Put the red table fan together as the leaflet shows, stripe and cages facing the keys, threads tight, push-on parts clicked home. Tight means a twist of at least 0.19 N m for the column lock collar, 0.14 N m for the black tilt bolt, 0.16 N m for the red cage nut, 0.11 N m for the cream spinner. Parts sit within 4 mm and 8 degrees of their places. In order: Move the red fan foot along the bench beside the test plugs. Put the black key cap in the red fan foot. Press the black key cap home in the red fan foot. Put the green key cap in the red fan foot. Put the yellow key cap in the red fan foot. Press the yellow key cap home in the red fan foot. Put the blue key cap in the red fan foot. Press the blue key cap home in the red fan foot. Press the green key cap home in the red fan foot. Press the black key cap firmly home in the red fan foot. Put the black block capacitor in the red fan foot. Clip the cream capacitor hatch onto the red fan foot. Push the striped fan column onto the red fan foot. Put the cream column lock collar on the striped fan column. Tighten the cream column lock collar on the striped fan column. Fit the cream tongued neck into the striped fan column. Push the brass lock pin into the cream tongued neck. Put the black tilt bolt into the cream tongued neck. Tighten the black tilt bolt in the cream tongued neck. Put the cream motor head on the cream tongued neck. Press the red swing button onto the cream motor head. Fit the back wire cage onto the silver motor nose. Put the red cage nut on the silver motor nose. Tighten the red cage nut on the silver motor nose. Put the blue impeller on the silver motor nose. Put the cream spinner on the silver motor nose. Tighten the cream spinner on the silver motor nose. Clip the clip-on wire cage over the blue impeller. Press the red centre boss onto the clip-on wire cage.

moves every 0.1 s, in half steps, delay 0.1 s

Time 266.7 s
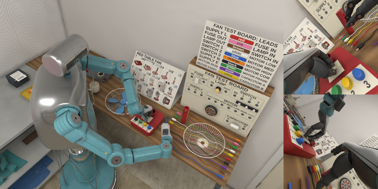C545 R548799469530570564489435576096t515488623i521606624m504606625e472770404 L517807497505600507437509423007t514463625i521440625m504440626e474737538

L500506500
L500504500
L499504499
hold
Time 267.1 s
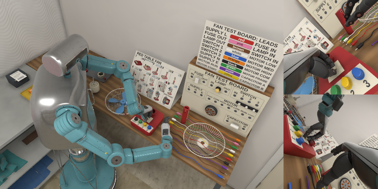C545 R548799469530570564489435576096t515488623i521606624m504606625e472770404 L517808497506600507437509423007t514462625i521440625m504440626e473738538

hold
hold
L500502500499500499500
L500502500497500497500
hold
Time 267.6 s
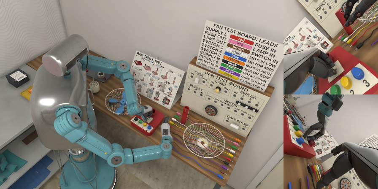C545 R548799469530570564489435576096t515488623i521606624m504606625e472770404 L517808497506600506437508423007t514462625i521440625m504439626e473738539

L500504500
hold
L500506500
hold
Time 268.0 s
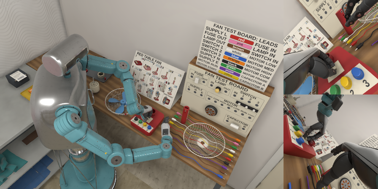C545 R548799469530570564489435576096t515488623i521606624m504606625e472770404 L517808497507600505437508423007t514462624i521439625m504439626e473738539

hold
Lt502491497m501505498
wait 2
L500504500501496499500
L501502499501494499500
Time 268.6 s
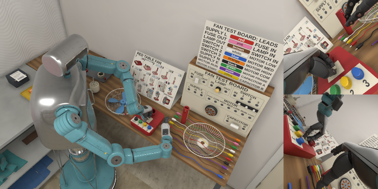C545 R548799470530570564489435576096t515488623i521606624m504606625e472770404 L517808497507600506437509422008t515462624i521439625m505439625e473738539

L501502499499494499500
hold
L501504499500498497500
L501504499500500497500
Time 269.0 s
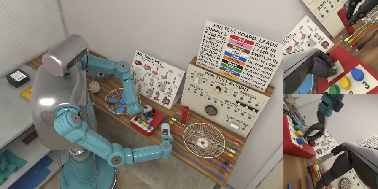C545 R548799470530570564489435576096t515488623i521606624m504606625e472770404 L517808497507600505440509421008t514462624i521439625m505439626e473739538

L500504500
L500506500499502499500
L500506500
hold
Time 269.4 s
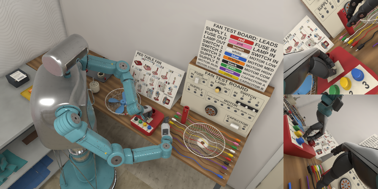C545 R548799470530570564489435576096t515488623i521606624m504606625e472770404 L517808497508600504439509421007t514462624i521439625m505439625e473739539

hold
L501502499503498503500
L501500499504498504500
L501500499503498503500
